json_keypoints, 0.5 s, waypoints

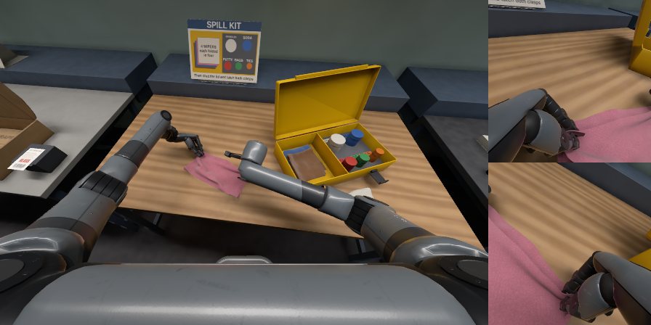R 509 -4 24, -24 20 -95, 93 -24 -28, 0, tips 17 39 124, 24 52 125, 6 49 125, -14 43 56. L 612 215 31, -49 -47 -73, -85 46 27, 0, tips 16 -39 125, 24 -53 126, 6 -52 126, -14 -43 56. Base. Head 0 55. Camera 122 0 655, 57 0 -82, 0 -100 0
{"right": {"points": [537.4, -28.0, 138.1, 499.4, -2.1, 26.8, 518.0, -6.8, 21.1], "thumb": [17.1, 39.1, 123.9], "index": [23.9, 51.6, 125.2], "middle": [5.6, 49.1, 125.3], "ring": [-13.5, 42.6, 56.2]}, "left": {"points": [671.2, 271.7, 119.4, 603.9, 219.7, 34.1, 620.8, 210.6, 28.7], "thumb": [16.5, -39.0, 124.8], "index": [24.0, -52.7, 125.6], "middle": [5.6, -52.3, 125.9], "ring": [-13.5, -42.7, 56.3]}, "base": [0.0, 0.0, 0.000], "head": [0.001, 0.961]}

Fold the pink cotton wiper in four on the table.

{"right": {"points": [544.0, -36.9, 137.4, 506.0, -11.1, 26.1, 524.6, -15.8, 20.4], "thumb": [18.7, 58.5, 116.5], "index": [22.9, 40.4, 120.8], "middle": [5.6, 39.2, 119.9], "ring": [-13.4, 42.1, 56.6]}, "left": {"points": [680.9, 266.1, 118.8, 613.7, 214.3, 33.4, 630.6, 205.1, 28.0], "thumb": [18.6, -61.4, 117.0], "index": [22.9, -39.0, 120.4], "middle": [5.6, -41.0, 119.6], "ring": [-13.4, -42.3, 56.6]}}
